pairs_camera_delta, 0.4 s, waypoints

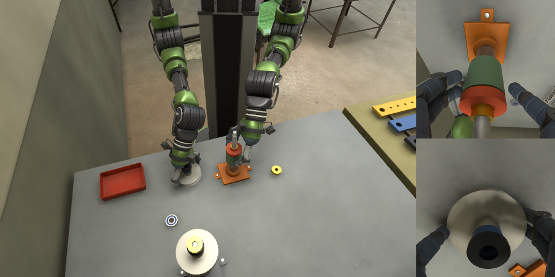R -76 123 878, 6 61 79, 49 -71 51, 87, tips 0 -52 145, 12 52 147, -12 53 147. L 86 46 790, -32 64 70, 18 77 -62, 61, tips 0 39 145, 12 -39 147, -12 -38 147. Base. Camera 776, -6 -62 -78

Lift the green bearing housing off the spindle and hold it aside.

R: position x=+1 y=-3 z=-3 rotation rx=-0.1 ry=+0.0 rz=+0.0 grip=+12 thumb thumb_x=+0 thumb_y=-10 thumb_z=+0 index index_x=+0 index_y=+8 index_z=+0 middle middle_x=+0 middle_y=+8 middle_z=+0 | L: position x=-1 y=+0 z=+0 grip=-18 thumb thumb_x=+0 thumb_y=-12 thumb_z=-1 index index_x=+0 index_y=+11 index_z=-1 middle middle_x=+0 middle_y=+11 middle_z=-1 | base forward=+0 left=+0 turn_left=+0.0
